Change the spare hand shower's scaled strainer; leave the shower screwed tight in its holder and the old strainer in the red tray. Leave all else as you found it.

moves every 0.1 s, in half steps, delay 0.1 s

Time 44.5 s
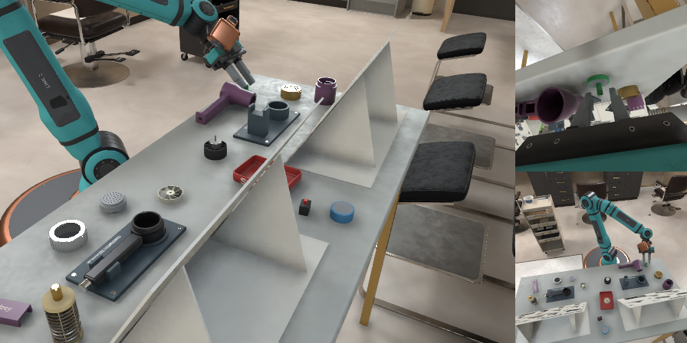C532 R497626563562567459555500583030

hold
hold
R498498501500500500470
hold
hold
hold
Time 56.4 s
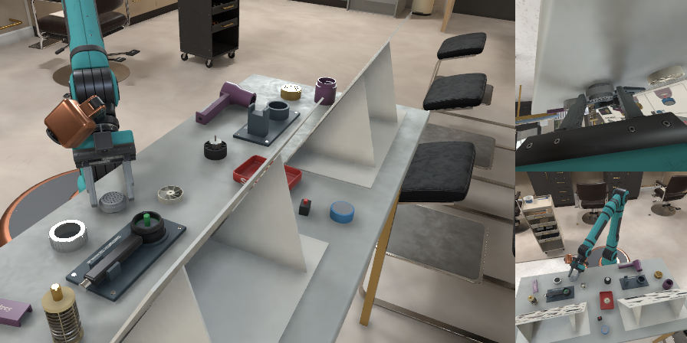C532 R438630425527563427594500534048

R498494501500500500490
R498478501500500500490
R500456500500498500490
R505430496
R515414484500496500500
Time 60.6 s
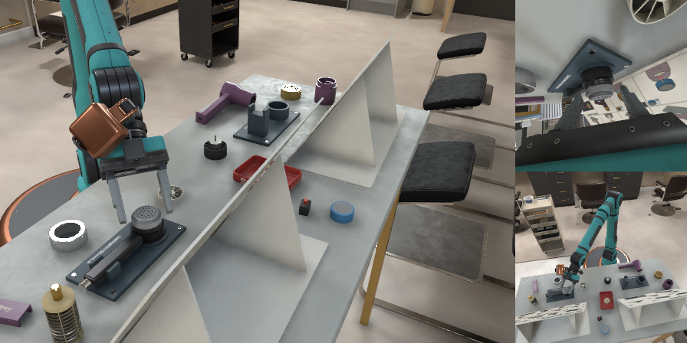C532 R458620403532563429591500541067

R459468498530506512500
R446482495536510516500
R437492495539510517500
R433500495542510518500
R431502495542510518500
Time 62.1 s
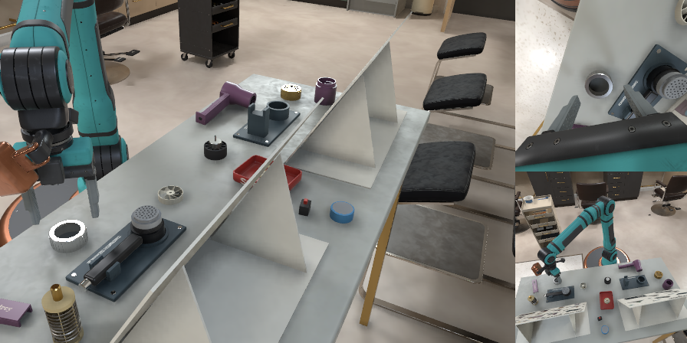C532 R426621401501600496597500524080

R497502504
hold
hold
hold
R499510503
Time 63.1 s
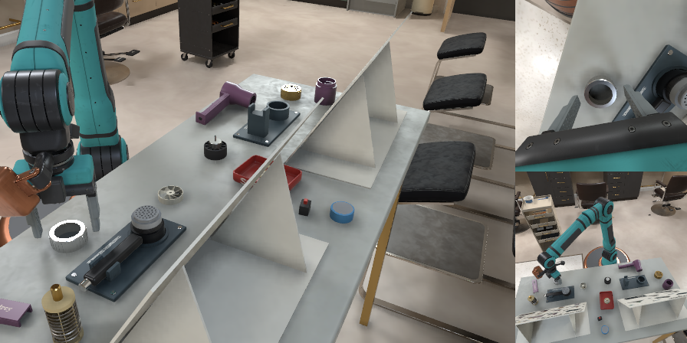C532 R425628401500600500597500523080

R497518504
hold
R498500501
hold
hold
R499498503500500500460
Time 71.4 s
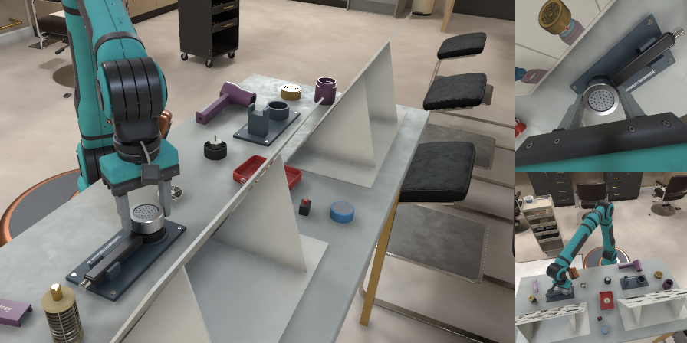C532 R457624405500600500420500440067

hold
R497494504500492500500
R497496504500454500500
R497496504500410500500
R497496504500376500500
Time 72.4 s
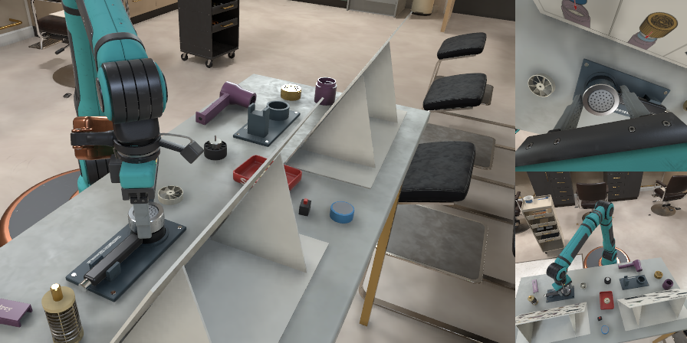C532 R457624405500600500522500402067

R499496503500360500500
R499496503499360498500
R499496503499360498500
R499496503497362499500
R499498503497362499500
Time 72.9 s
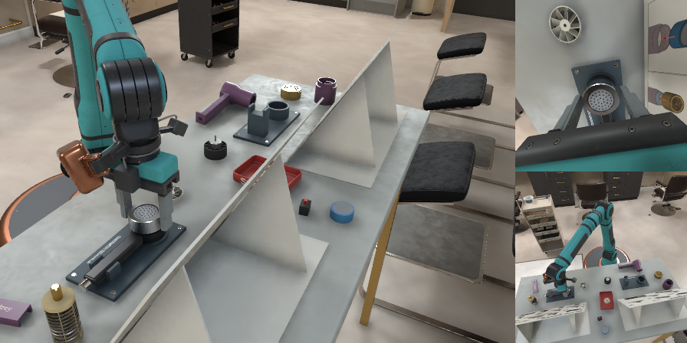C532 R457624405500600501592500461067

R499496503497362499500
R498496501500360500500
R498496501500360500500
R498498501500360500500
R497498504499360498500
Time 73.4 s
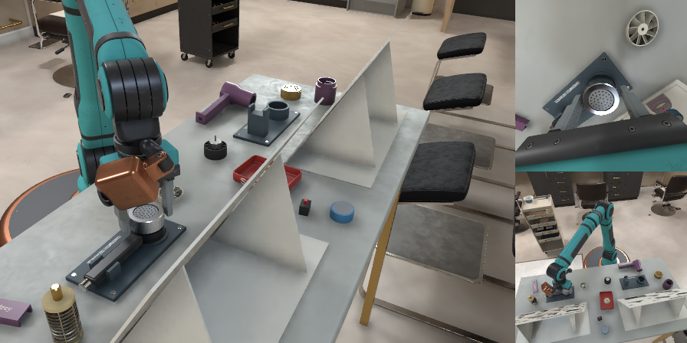C532 R458624405500600500573500568067

R497496504499360498500
R497496504500360500500
R498496501500360500500
R498498501500360500500
R498496501502362499500
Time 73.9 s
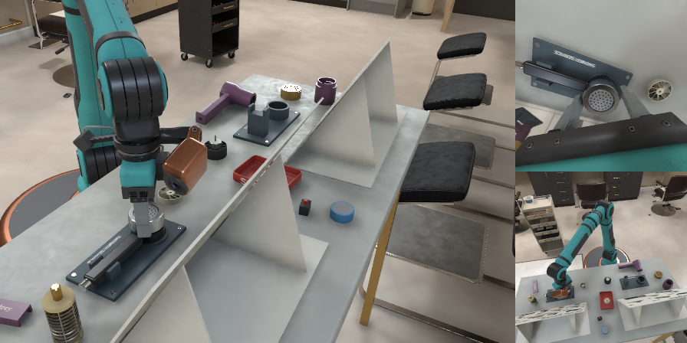C532 R457624405500600500478500597067

R499496503500370500500
R499496503500408500500
R499498503500452500500
hold
hold
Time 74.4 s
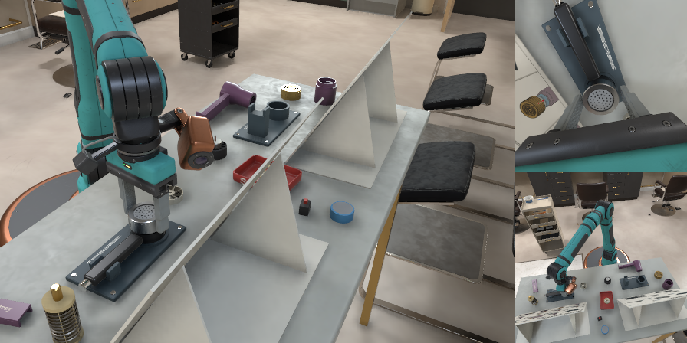C532 R457624405500600500419500558067

hold
R499496503500500500460
R499496503500500500460
R499496503500500500460
R499496503500500500490
R499496503500508500490
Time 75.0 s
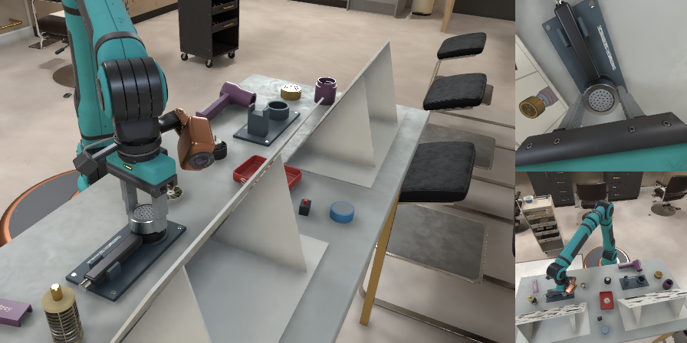C532 R457624405500600500419500558057

R499496503500546500490
R499498503499592498500
R499498503499624498500
R499498503500636500500
R499498503500638500500
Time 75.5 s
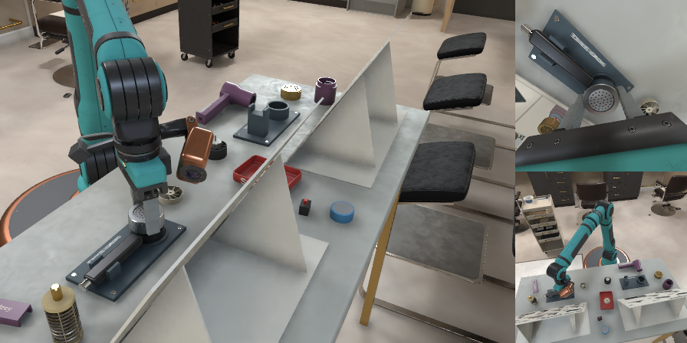C532 R457624405500600500459500591057

R499498503500640500500
R498498501500640500500
R498498501500640500500
R498498501500640500500
R498498501500640500500
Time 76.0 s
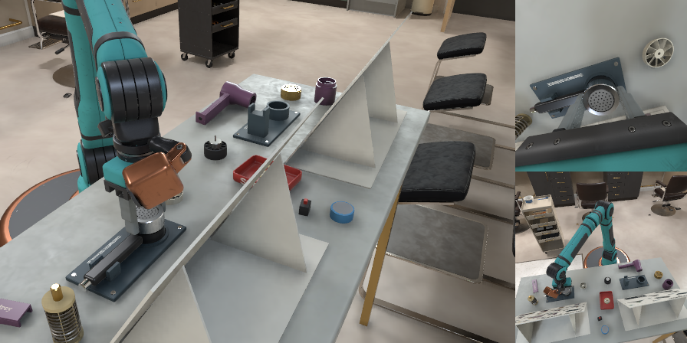C532 R457624405500600500558500581057

R498498501500640500500
R498498501500640500500
R498498501500640500500
R498500501500640500500
R498500501500640500500
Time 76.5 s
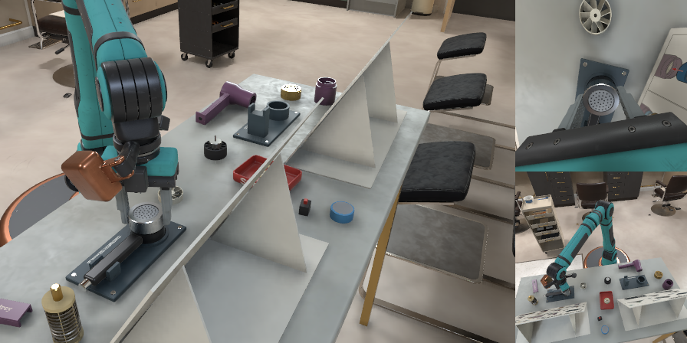C532 R457624405500600500599500490057

R498500501500640500500
R498500501500640500500
R498500501500640500500
R498500501500640500500
R498500501500640500500
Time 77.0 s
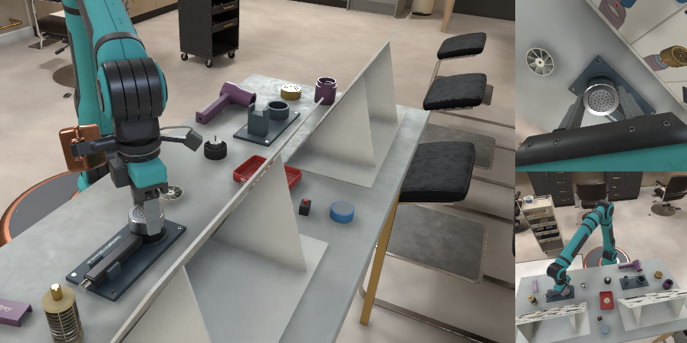C532 R458624405500600500541500409057

R498500501500640500500
R496500502500640500500
R496500502500638500500
R496500502500632500500
R496500502500592500500
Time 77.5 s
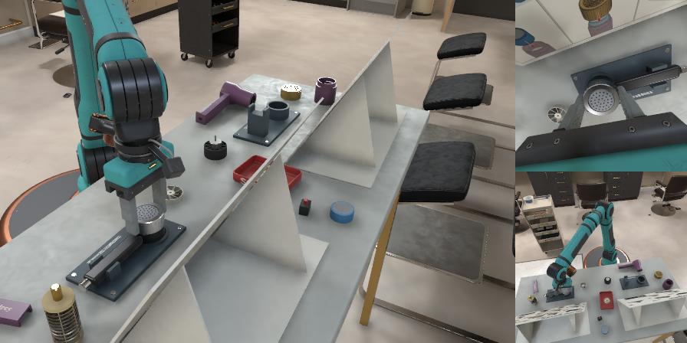C532 R458624405500600500442500419057

R496500502500548500500
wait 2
R498500501500500500500
hold
R499500503500500500510
hold
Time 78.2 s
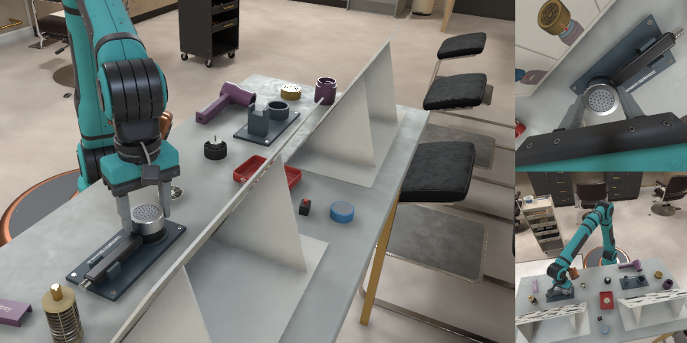C532 R458624405500600500420500441057

hold
hold
R496496502500492500500
R496496502500452500500
R498496501500408500500
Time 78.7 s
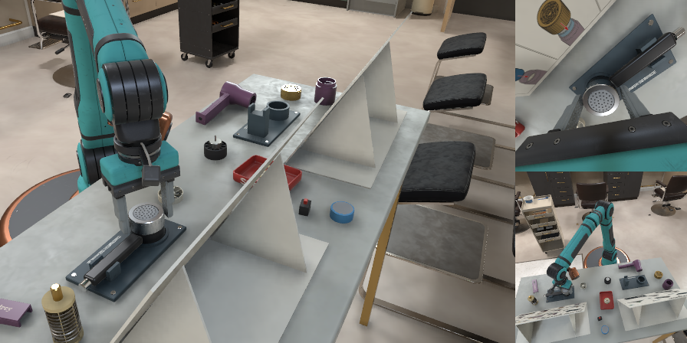C532 R457624405500600500421500439067

R499498503500374500500
R499498503500364500500
R499498503500360500500
R499496503500360500500
R498496501500360500500
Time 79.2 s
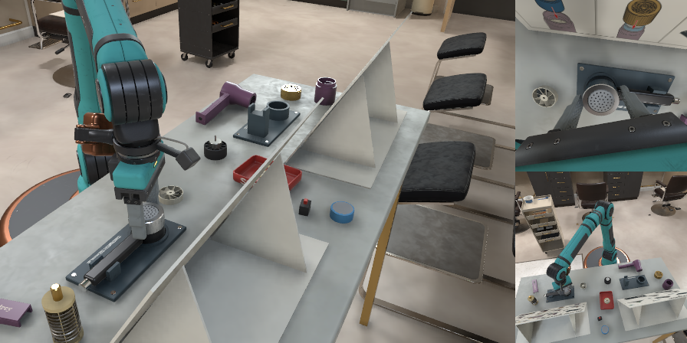C532 R457624405500600500501500400067

R498496501498360501500
R498496501497360499500
R499496503499360498500
R499496503500360500500
R499496503500362500500
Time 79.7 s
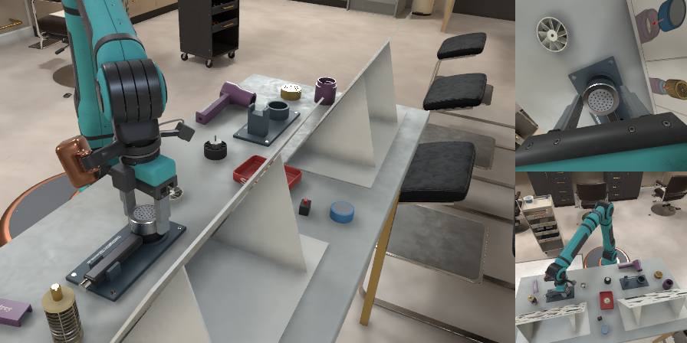C532 R457624405500600500587500451067

R499496503498362501500
R497496504499362498500
R497496504499360498500
R498498501499360498500
R498498501499360498500
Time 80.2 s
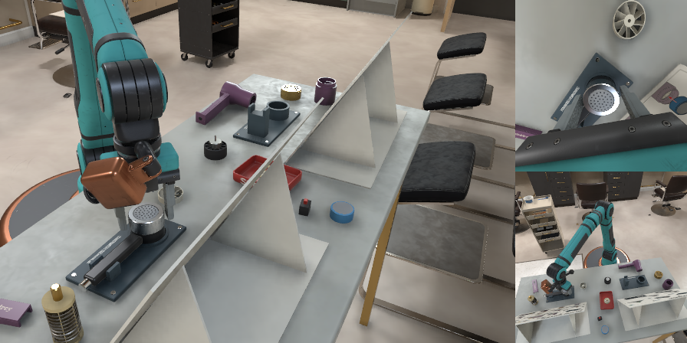C532 R457624405500600500586500551067

R499498503500360500500
R499496503500360500500
R499496503500360500500
R498496501499360498500
R498496501499360498500
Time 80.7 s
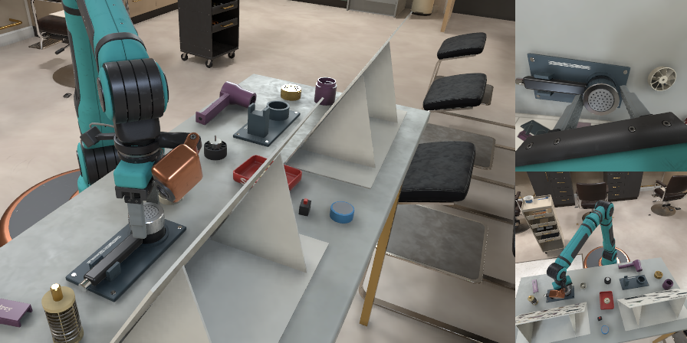C532 R457624405499600500509500600067

R498496501500362500500
R499496503500368500500
R499498503500408500500
R499498503502452499500
hold
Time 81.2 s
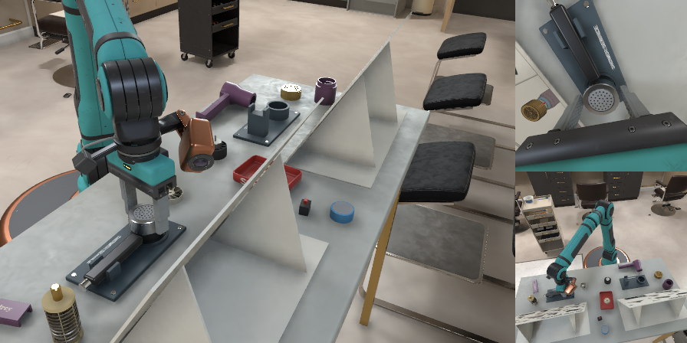C532 R457624405500600499420501560067

hold
hold
R497496504500500500460
R498496501500500500460
R498496501500500500460
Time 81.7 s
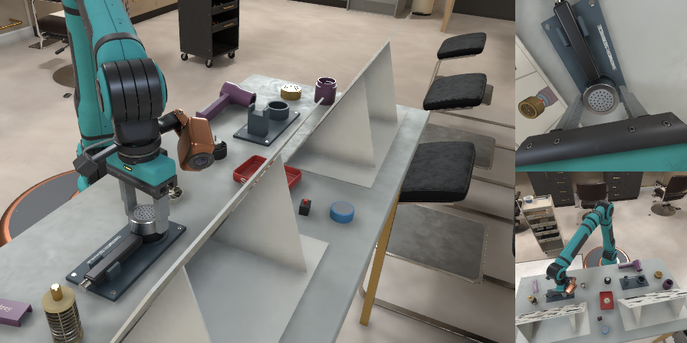C532 R457624405500600500419500558057

R498496501500500500490
R498496501498508501490
R498496501498546501490
R498498501500592500500
R498498501500626500500
R498498501500638500500
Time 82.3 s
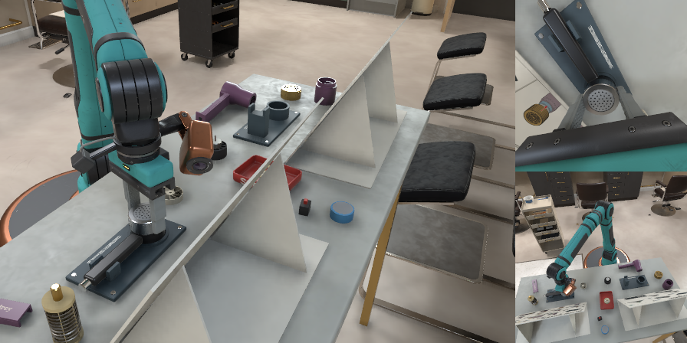C532 R457624405500600500434500575057

R498498501500640500500
R498498501500640500500
R498498501500640500500
R498498501500640500500
R498498501500640500500
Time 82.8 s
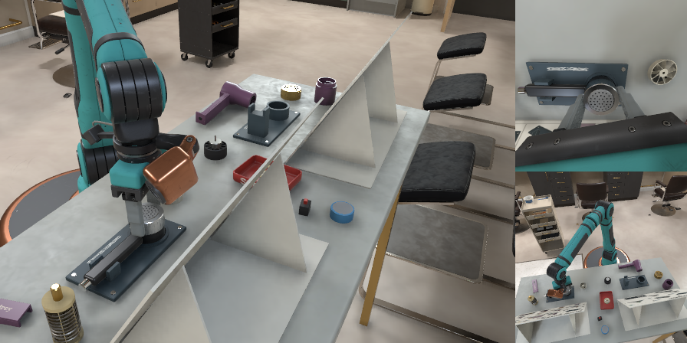C532 R457624405500600500530500595057

R498498501500640500500
R498498501500640500500
R498498501500640500500
R498498501500640500500
R498500501500640500500
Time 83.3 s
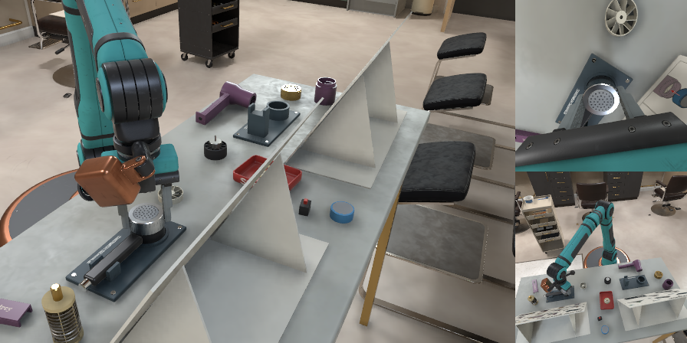C532 R457624405500600500598500522057

R498500501500642500500
R498500501500642500500
R498500501500640500500
R498500501500640500500
R498500501500640500500
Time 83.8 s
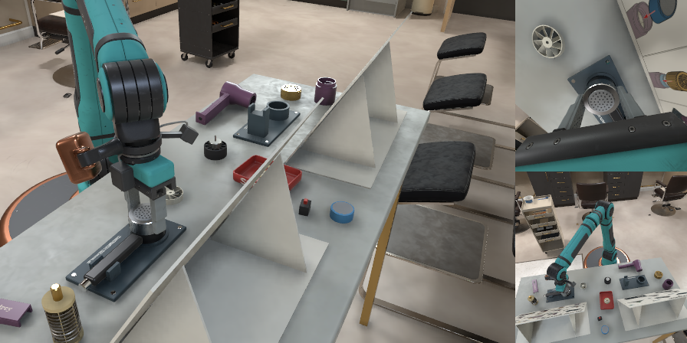C532 R457624405500600500567500426057

R498500501500640500500
R498500501499640498500
R498500501499640498500
R498500501500640500500
R498500501500634500500
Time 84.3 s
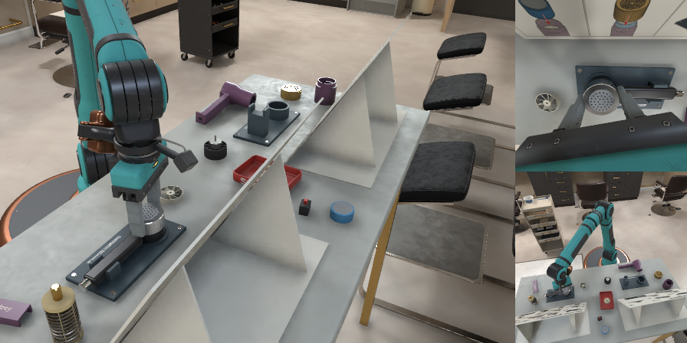C532 R457624405500600500470500405057

R498500501500596500500
hold
hold
R498500501
hold
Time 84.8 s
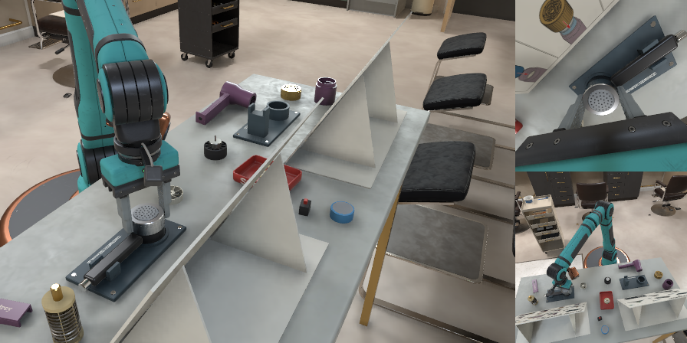C532 R457624405500600500422500438057

R498500501499508498524
hold
hold
hold
R499492503
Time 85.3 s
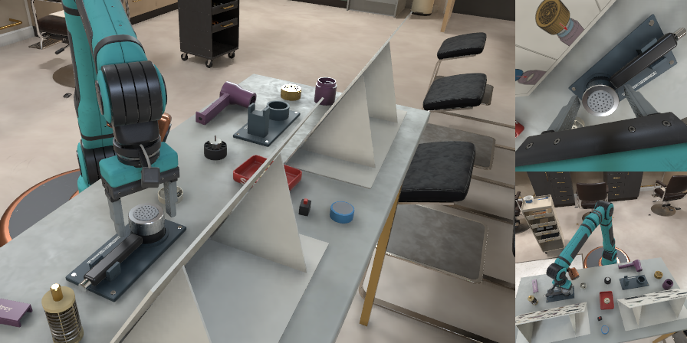C532 R457625405500600500420500440080

R499474503
R497448504500500500530
R496420506
R494404510
R493398517
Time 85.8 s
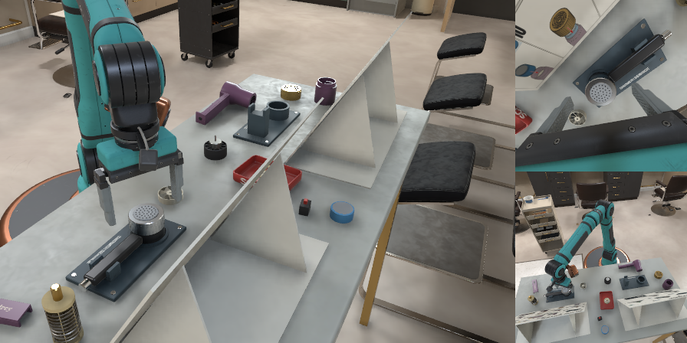C532 R457616405500600500420500440110

R489400523
R490416525
R490436520
R493466512
hold
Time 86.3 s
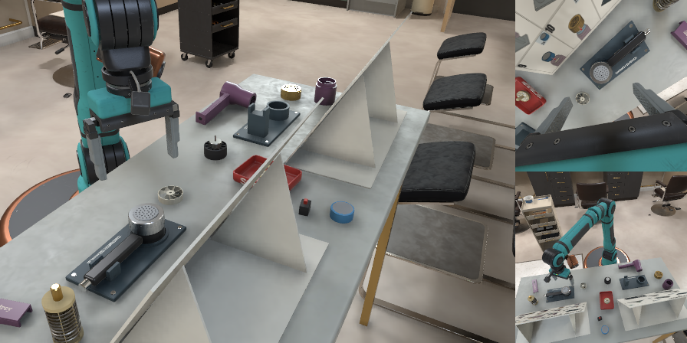C532 R456598409500600500420500440110

R497494504
hold
hold
hold
hold
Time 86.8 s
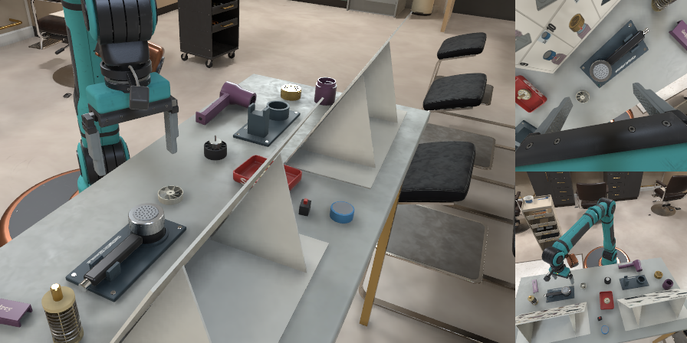C532 R455597409500600500420500440110

hold
hold
hold
hold
hold
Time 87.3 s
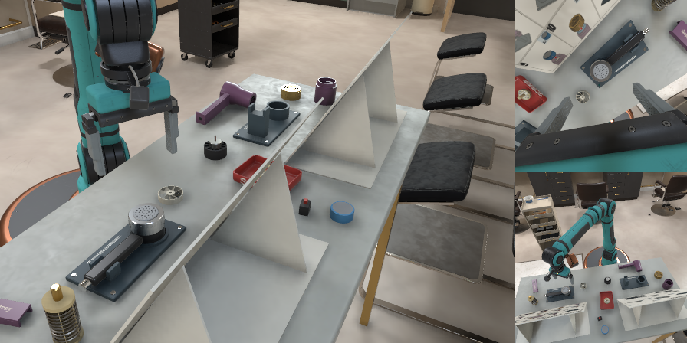C532 R455597409500600500420500440110

done
